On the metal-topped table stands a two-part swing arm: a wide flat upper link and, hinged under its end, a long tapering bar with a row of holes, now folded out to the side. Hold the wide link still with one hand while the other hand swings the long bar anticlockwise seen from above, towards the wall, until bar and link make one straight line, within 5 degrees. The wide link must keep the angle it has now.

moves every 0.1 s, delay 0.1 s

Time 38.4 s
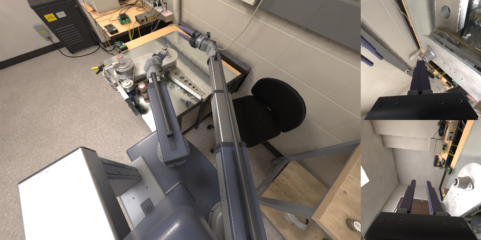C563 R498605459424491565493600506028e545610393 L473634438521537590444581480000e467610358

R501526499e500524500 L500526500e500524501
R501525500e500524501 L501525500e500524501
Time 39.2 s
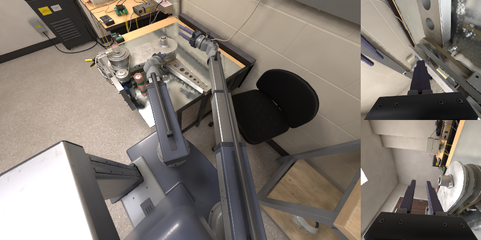C563 R498604459424490565492599506028e545610393 L473633438521536591444581481000e467610357

L501502500
hold
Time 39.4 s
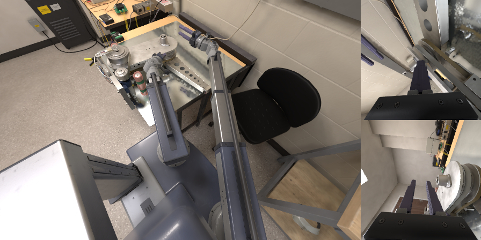C563 R498604459424490565492599507028e545610393 L473633438521535591444581482000e467610357

hold
hold
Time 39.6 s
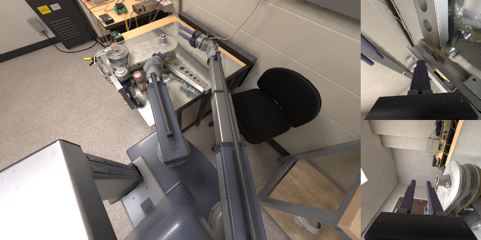C563 R498604459424490565492599506028e545610393 L473633439521536591444581481000e467610357

R501500499 L501500499
R501505499e500507501 L501505499e500507500
R500512499e500514501 L500512499e500514500
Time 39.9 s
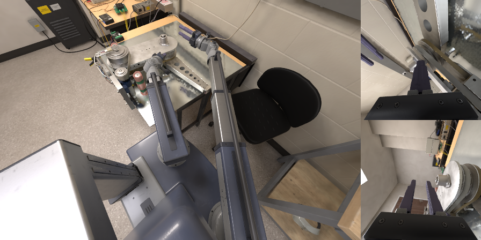C563 R498604459424490565492599506028e545610393 L473633438521536591444581481000e467610357

R500520500e499520501 L500520499e500520501
R500526500e500523501 L500526499e500523501
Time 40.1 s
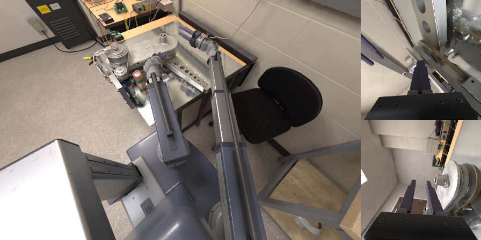C563 R498604459424490565492599507028e545610393 L473633438521535591444581482000e467610357

R501529499e500525500 L501530500e500525502
R501528499e500524500 L501528500e500524502
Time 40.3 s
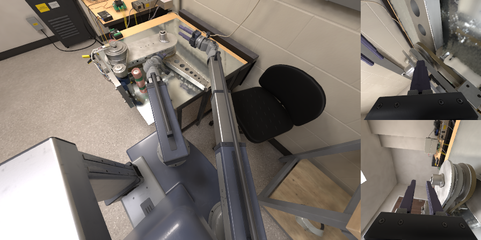C563 R498605459424490565493600506028e545610393 L473633438521536591444581481000e467610357

R501526499e500524500 L501526499e500524501
R501525500e500524501 L500525499e500524500
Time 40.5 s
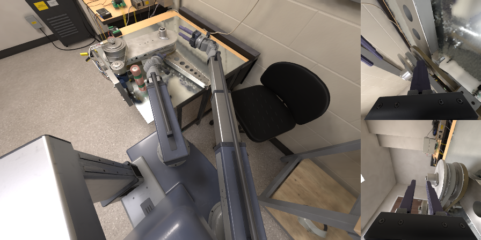C563 R498605459424491565493600505028e545610393 L473634439521537590444580480000e467610358

R501524499e500524501 L500525499e500524500
R500525499e500524500 L500525500e500524501
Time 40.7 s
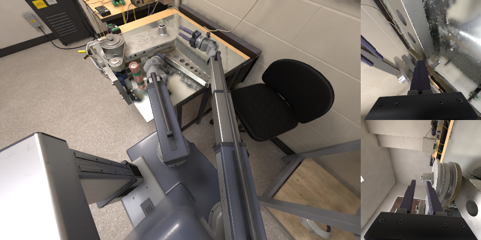C563 R498605459424491565493600505028e545611393 L473634438521537590444580480000e467611358

R500525499e500524500 L501525500e500524501
R500522500e499524501 L501522500e500524500
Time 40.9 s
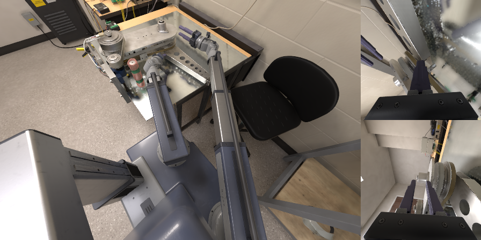C563 R498605459424491565493600506028e545610393 L473634438521537590444581480000e467610358

R501515500e500521501 L500516499e500521499
L500507499
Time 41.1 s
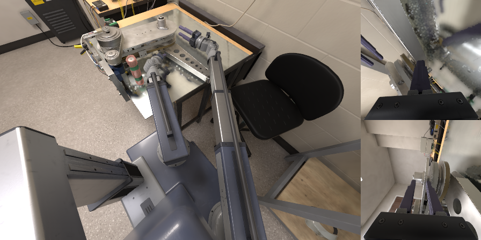C563 R498605459424491565493600506028e545611393 L473633439521536591444581481000e467611357

hold
hold
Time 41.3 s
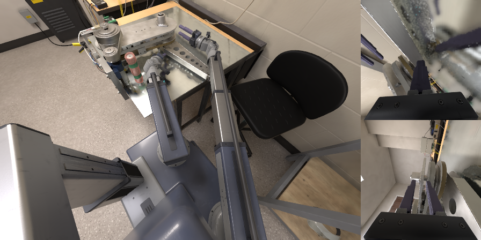C563 R498604459424490565492599507028e545610393 L473633438521535591444581482000e467610357

hold
hold
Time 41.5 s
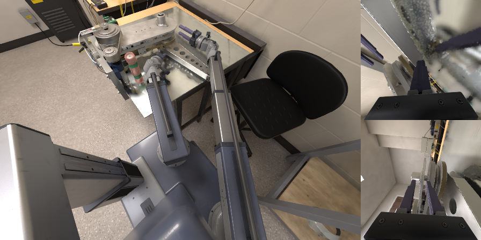C563 R498604459424490565492599507028e545610393 L473633438521536591444581481000e467610357

R493499504
R485499508
R481498510500499500500
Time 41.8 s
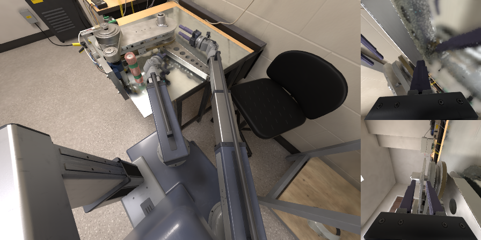C563 R498604460424490565492599507028e544610394 L473633438521536591444581481000e467610357

R484498509
R487498506
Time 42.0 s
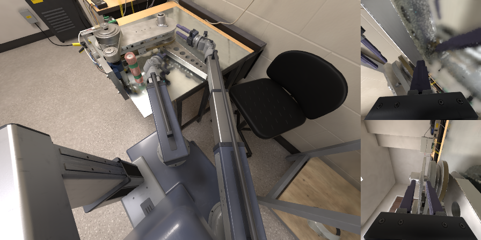C563 R494604462424490564492599506028e541610396 L473633438521536591444581481000e467610357

R489498503500499500500
R494498501
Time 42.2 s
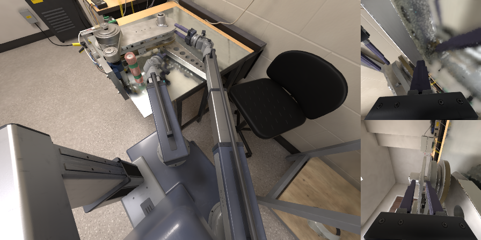C563 R491604463424490564492599506028e539610398 L473633438521536591444581481000e467610357

hold
hold
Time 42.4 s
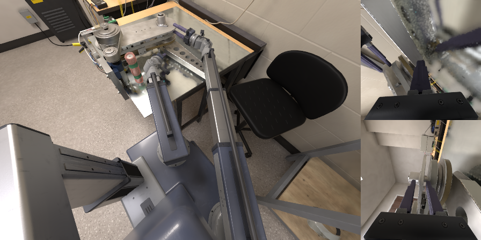C563 R489604464423490563492599506028e538610399 L473633438521536591444581481000e467610357

R501498499500500500472
hold
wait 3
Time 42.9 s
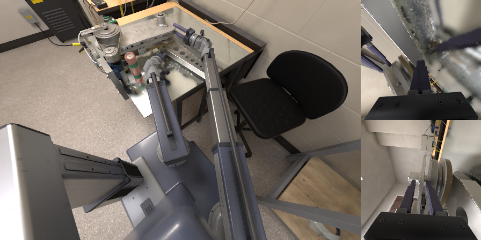C563 R489604464423490563492599506028e538610399 L473633438521536591444581481000e467610357

hold
hold
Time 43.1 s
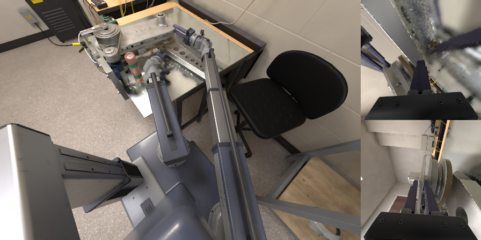C563 R489604464423490563492599506012e538610399 L473633438521536591444581481000e467610357

hold
hold
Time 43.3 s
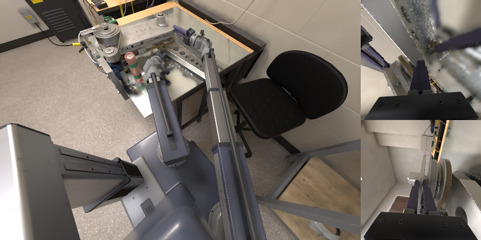C563 R489604464423490563492600506010e538610399 L473633439521536591444581481000e467610357

hold
L507499502
L513499505
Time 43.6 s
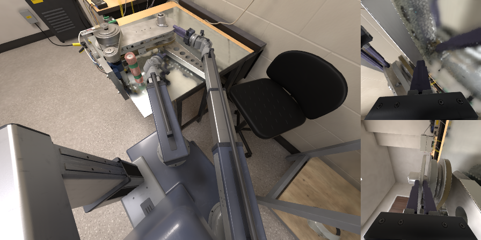C563 R489604464423490563492600506010e538610399 L473633439521536591444581481000e467610358

L519499507
L521499509
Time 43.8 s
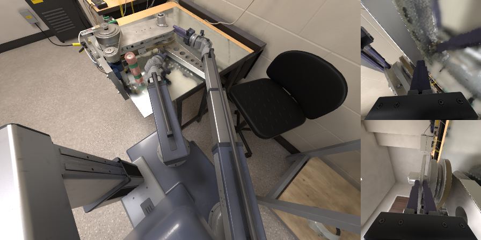C563 R489604464423490563492600506010e538610399 L476633440521535591444581482000e470610359

L521499511
L520499513500501500500
